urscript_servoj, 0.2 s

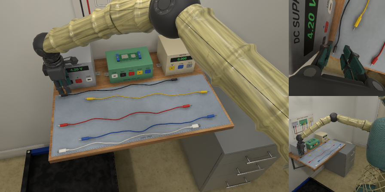R joints 105 13 39 58 -54 -59 -26, 991 -164 71, 9 -6 -99, -83 55 -11, 34. Torso joints 678. Camera 289 66 755, 46 -48 -75, -71 -70 1
servoj([1.8338, 0.2349, 0.6747, 1.0203, -0.9480, -1.0217, -0.4552])
rq_move(178)
set_torso([0.678])

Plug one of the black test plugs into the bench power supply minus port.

servoj([1.7780, 0.2422, 0.7037, 0.9763, -0.9496, -1.0302, -0.4850])
set_torso([0.679])
